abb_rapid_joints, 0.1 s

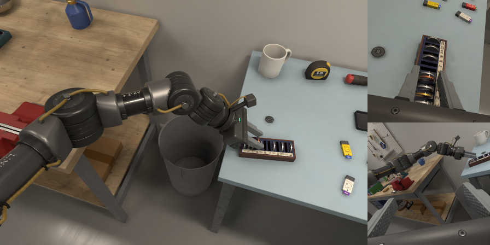R joints 34 44 -24 129 -47 12 -89, 440 -92 232, 14 99 -7, 93 -15 -34, 110. L joints 70 45 -71 61 -41 5 -114, 763 363 54, 64 -42 -64, -55 -84 0, 31. Torso joints 712. Camera 412 110 708, 24 51 -83, 89 -45 -2
T_ROB_R: MoveAbsJ [34.0,43.5,-23.8,128.7,-46.6,12.1,-88.6], vmax, fine, tool0;
T_ROB_R: g_MoveTo 110.0;
T_ROB_L: MoveAbsJ [70.0,44.7,-70.5,61.1,-40.9,4.8,-113.8], vmax, fine, tool0;
T_ROB_L: g_MoveTo 30.7;
Set_torso [712.0];

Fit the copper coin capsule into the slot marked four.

T_ROB_L: MoveAbsJ [69.4,44.5,-70.7,60.7,-40.2,4.9,-114.1], vmax, fine, tool0;
T_ROB_L: g_MoveTo 27.3;
